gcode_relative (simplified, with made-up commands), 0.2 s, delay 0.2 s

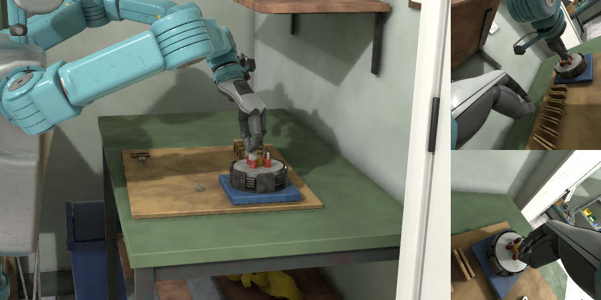R 556 -278 114, 1 0 -100, 10 -100 1, 0, tips 14 41 123, 23 54 124, 6 58 125. L 624 -66 176, 14 -21 -97, -53 81 -26, 1, tips 16 -35 124, 16 -59 125, 7 -43 74. Base. Camera -153 -1614 561, 42 86 -29, 90 -44 1

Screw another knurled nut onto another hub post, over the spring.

T1 G91 G1 X0.3 Y0.7 Z5.4 A0.3 B-0.3 C6.4 S1.1
T1 M100 (thumb) 0.3 0.0 -0.8
T1 M100 (index) 0.1 0.6 0.3
T1 M100 (middle) 0.0 2.7 0.8
T2 G91 G1 X0.0 Y0.0 Z0.0 A0.0 B0.0 C0.0 S1.4
